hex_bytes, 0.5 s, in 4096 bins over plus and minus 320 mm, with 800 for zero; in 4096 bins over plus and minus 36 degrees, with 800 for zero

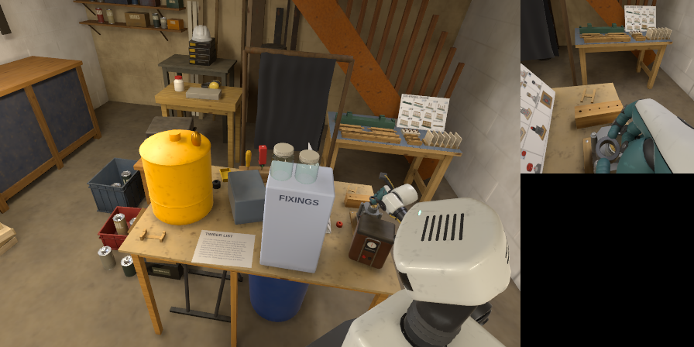R 554 823 1006, -44 84 33, 60 0 80, 15, tips 17 25 107, 17 67 108, 6 45 63, -10 42 56, -22 42 51. Base. Camera 1038, 3 57 82, 100 -5 0

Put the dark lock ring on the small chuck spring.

7D58F08017F87EC839FEA800800800800800800800800800800800800800800800800800800
